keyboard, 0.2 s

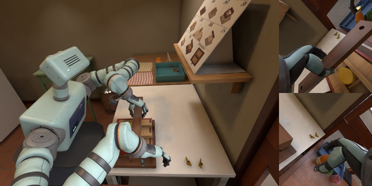R 12 508 305, 0 100 0, 100 0 6, 62, tips 13 2 105, 18 76 105, 4 77 105. L -46 478 533, -7 100 1, -100 -7 6, 34, tips 13 -14 104, 18 -61 105, 3 -61 105. Base. Camera 1455, -4 55 84, 100 8 0

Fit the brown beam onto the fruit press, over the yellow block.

L> a25 r10 s1 x15
